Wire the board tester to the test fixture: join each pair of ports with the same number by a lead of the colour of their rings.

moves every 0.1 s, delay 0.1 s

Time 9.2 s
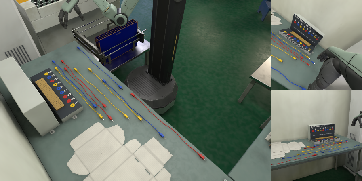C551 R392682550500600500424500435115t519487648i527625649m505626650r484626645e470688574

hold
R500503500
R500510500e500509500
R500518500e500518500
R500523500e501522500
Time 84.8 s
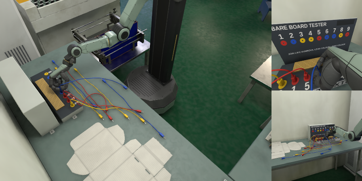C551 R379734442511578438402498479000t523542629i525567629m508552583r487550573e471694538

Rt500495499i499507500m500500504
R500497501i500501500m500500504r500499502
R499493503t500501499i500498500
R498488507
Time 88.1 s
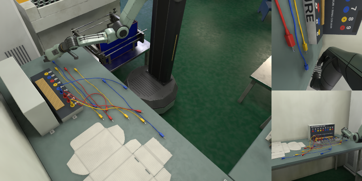C551 R342738525448561559425500434013t523534629i523579630m508552589r487548580e470698550

R500508500t500505498i501495498m500500499r500500499
R499513501500499500500t500501500i500499500m500500501r500501500
R499518501t500501500i500498500m500500501r500501500
R499519501499499499500t500507498i501493498m500500498r500500498
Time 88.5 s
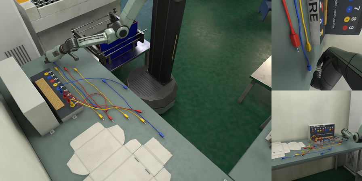C551 R341742525448561559425500434009t523536628i524576630m508552590r487549579e469698551

R499516500t500500501i500500501m499500500r500499500
R499511501
R500507501m500500501
R500503500i500501500
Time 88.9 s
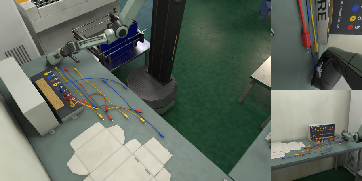C551 R341749525448562558426500433008t523537629i524576631m507552590r487548579e469697551

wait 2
Rt500503500i500497500
Rt500505500i500495500
Ri500495500
Ri501495500
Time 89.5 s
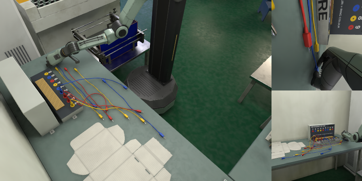C551 R341749525448562558426500433005t522538629i524574631m508552589r487548579e468697551

Ri501495500
Rt500498499i500499499
Rt501508495i502491495m500500498r500501499
Rt503520489i504482489m500500496r500500497
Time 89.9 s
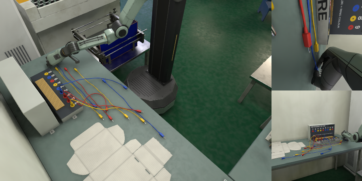C551 R341749525448562558426500433002t522540629i524570631m508552589r487548579e468697551

Rt502519490i503484490r500500496
Rt502516493i503486492m500500496
Rt502513494i503487493m500500496r500500497
Rt502516492i502484491m500500496r500500497
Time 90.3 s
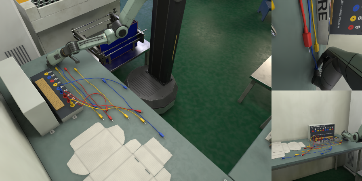C551 R341749525448562558426500433000t522542628i526569630m508552585r487548576e468697551

Rt502518490i501482489m500500496r500500497
Rt503519490m500500496r500501497
Rt504518490m500500496r500501497
R500500500t505522487i504478485m500501497r500501497
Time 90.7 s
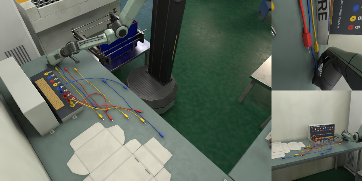C551 R341749525447562558426500433000t521542628i526569631m508552579r487549572e468697551

R501498500t505525485i504476483m500501498r500501497
R502493498m500501498
R504486494498501499500t505522488i505479486m500501498r500501498
R506478490494502497500t504518490i503482488m500501497r500501498
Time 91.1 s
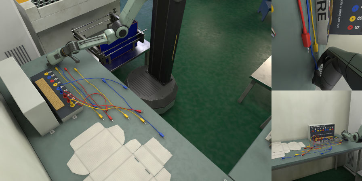C551 R341748525448562558426500433000t521542628i525569631m508553576r487550568e469698551

R510471484490503495500t504514493i503486491m500501498
R514466478486504493500i503485491r499502499
R518462473482505491500t504517491i502483489m500500501
R520462469479506489500t504520489i504480487r500501501
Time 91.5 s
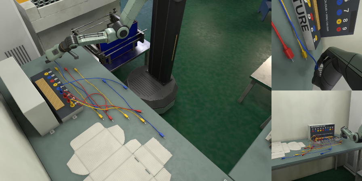C551 R346736518455574550423496436001t522542628i525569631m508555573r486551566e470698550

R522465466478507488500t504523487i504478485m500500502
R524471463477507488500t504525484i504476482r500499501
R527476460476507488500t505528482i506474480
R529481457476507487500
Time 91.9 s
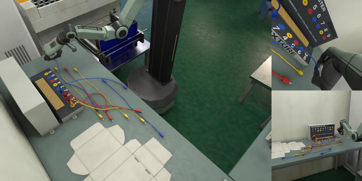C551 R356722502471592526416489446001t523542628i525569631m508555575r486552567e468696547

R529487455477507487500
R529493455477507488500
R529497455476507488500
R525502456476506488500
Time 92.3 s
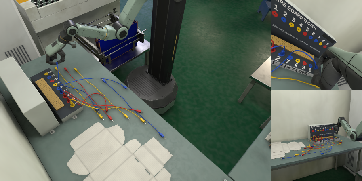C551 R370716482490599494409488460001t523542629i524569631m508555575r486552567e469695543

R516506459477506488500
R506511464477506488500
R495515469478506489500
R487518476480506491500
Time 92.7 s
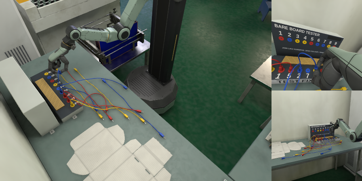C551 R378719462505592461404493472001t523542629i524569631m508555575r486552567e471696542

R484521482484505493500
R486521488489503495500
R490518493494502498500
R494514497
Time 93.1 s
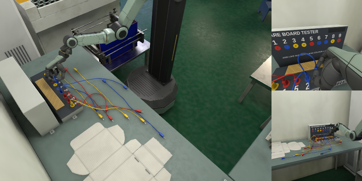C551 R373726452512579440402499479001t523542629i524569631m508555575r486552567e467694542

R497510499
R499505500t504525485i506476483
Rt504521488i505479486m500500498r500501498
R500501500500500500500t503517490i504483489m500501497
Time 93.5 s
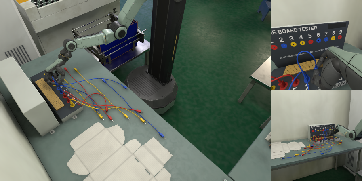C551 R371731451512578438402499480001t523542629i524569631m508555575r486552567e467693542

Rt502513493i503486492m500500498
Ri503487492m500500501
R500502501m500499502r500500501
R499505502
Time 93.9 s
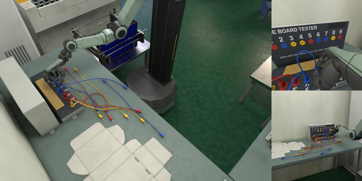C551 R371731451512578438402499480001t523542628i526568631m508555573r486552565e467693542

R499507502
R499505501
R500504500
R500505500
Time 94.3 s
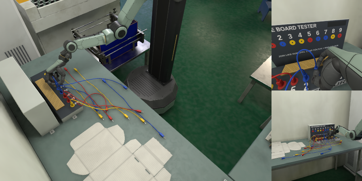C551 R371733452512578438402499480000t523542628i527568631m508554575r486552566e467693542

R501506500
R500507500
R500506500
R500504500t502514493i501486491m500500501r500499501
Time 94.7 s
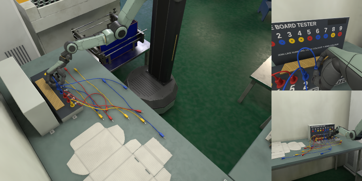C551 R371736452512578438402499480000t524542628i527568631m508554575r486552566e467693542

Rt502517491i501483489
Rt503520490i502481487
Rt503523488i502478485
R500504500t504527484i504475481
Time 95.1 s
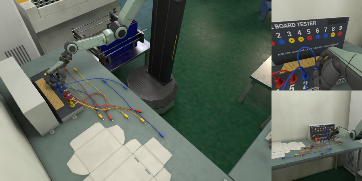C551 R371736452512577438402499480000t524542628i527568630m508554576r486551567e467693542

R500508500t504528482i506474480
R501510500
Ri506474481
Rt502528482
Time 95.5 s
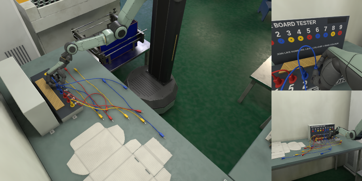C551 R371737452511577438402498480001t526541629i525568630m508554576r486551567e466693542

hold
hold
R501503499t500517491i503484490
R501502499t500502499i500498499
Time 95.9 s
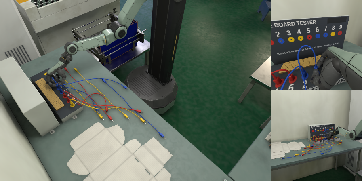C551 R371737452511578438402498480001t526542629i525568630m508554576r486551567e467693542

R500501499t500499500i499500500
Ri499501500
Rt501499500i500501500
R501500500t500499500i500501500
